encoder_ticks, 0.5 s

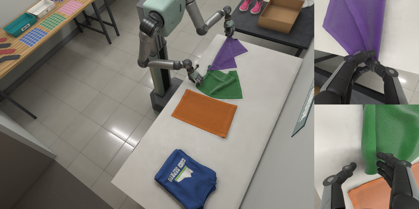R joints -20 11 -17 118 -14 -74 32, 392 -123 837, 34 13 -93, 94 2 35, 49, tips 0 -35 145, 23 33 147, 0 32 147, -23 33 147. L joints 28 -7 89 94 -42 -100 -45, 395 524 852, 36 -17 -92, -93 -1 -36, 1, tips 0 7 143, 23 12 141, 0 -12 149, -23 3 143. Torso joints 869. Base. Camera 885 -1110 2266, -40 37 -84, 82 56 -14
1818,2171,1855,3392,1893,1210,2410,49,0,-35,145,23,33,147,0,32,147,-23,33,147,2371,1972,3060,3123,1566,908,1535,1,0,7,143,23,12,141,0,-12,149,-23,3,143,869,0,0,2048

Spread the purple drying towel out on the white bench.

1765,2197,1865,3453,1899,1209,2415,50,0,-35,145,23,34,147,0,33,146,-23,33,147,2370,1972,3058,3123,1566,909,1537,0,0,-11,132,23,12,140,0,8,141,-23,6,141,869,0,0,2048
